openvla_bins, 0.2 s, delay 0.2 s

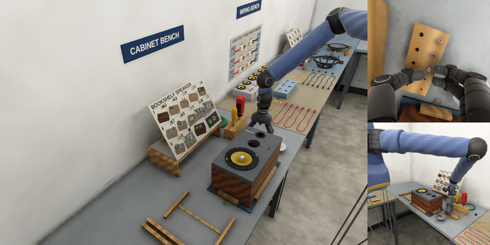R 444 88 1368, 6 83 56, 92 17 -35, 14, tips 0 -19 159, 15 17 160, -15 18 160. Base. Camera 890, -6 -83 -56

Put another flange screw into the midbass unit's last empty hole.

128 129 127 128 128 128 24 128 128 128 128 128 128 128 128 128 128 128 128
